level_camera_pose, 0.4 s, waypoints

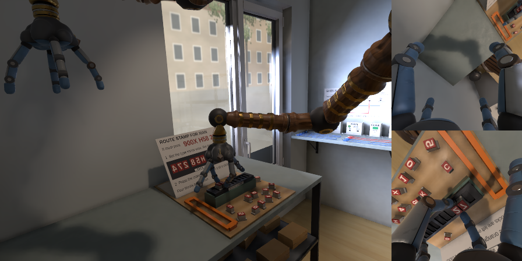R 86 390 841, 0 100 -1, -63 1 78, 32, tips 0 -26 179, 142 0 161, 0 26 179, -142 0 162. L -393 -51 607, 0 100 0, 78 0 62, 195, tips 0 110 179, 110 0 179, 0 -110 179, -110 0 179. Base. Camera 483, -1 18 98, 100 8 0
R522597460500600499437501578032t500500500i500500500m500500500r500500500 L402487402500600500578500562195t500500500i500500500m500500500r500500500 B500500500

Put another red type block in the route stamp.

R528593454500600499437501578030t500501500i504500497m500499500r496500496
